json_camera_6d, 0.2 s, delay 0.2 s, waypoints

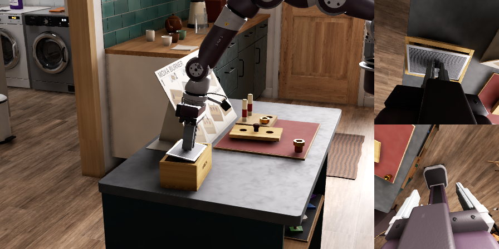R 630 -210 1693, 2 95 32, 92 -14 38, 94. L 4 57 1487, -13 95 30, 28 -25 93, 13. Base. Camera 1495, -1 -95 -32
{"right": {"position": [0.630, -0.210, 1.693], "rotation": [-0.402, -0.288, 0.869, 0.916, -0.143, 0.376], "gripper": 0.094}, "left": {"position": [0.004, 0.057, 1.487], "rotation": [-0.952, -0.204, 0.229, 0.277, -0.252, 0.927], "gripper": 0.013}, "base": [0.000, 0.000, 0.000]}

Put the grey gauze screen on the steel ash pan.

{"right": {"position": [0.630, -0.210, 1.693], "rotation": [-0.402, -0.289, 0.869, 0.916, -0.142, 0.376], "gripper": 0.094}, "left": {"position": [0.002, 0.084, 1.494], "rotation": [-0.959, -0.128, 0.254, 0.281, -0.294, 0.914], "gripper": 0.000}, "base": [0.000, 0.000, 0.000]}
